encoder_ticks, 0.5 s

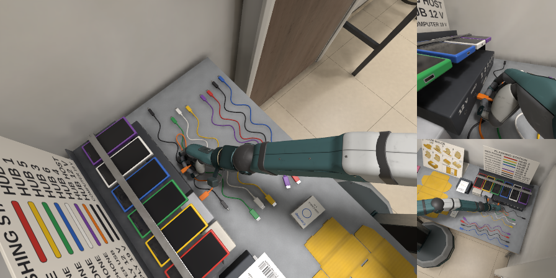R joints -40 96 39 -6 53, 639 532 25, -1 62 -79, 100 0 -1, 1, tips 18 35 107, 18 57 108, 6 45 63. Torso joints 814. Base. Camera 475 522 719, 27 -15 -95, -61 -79 -5
1593,3138,2496,1983,2655,1,18,35,107,18,57,108,6,45,63,814,0,0,2048

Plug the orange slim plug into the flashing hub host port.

1590,3147,2478,1992,2659,0,20,49,99,21,44,100,7,45,63,815,0,0,2048
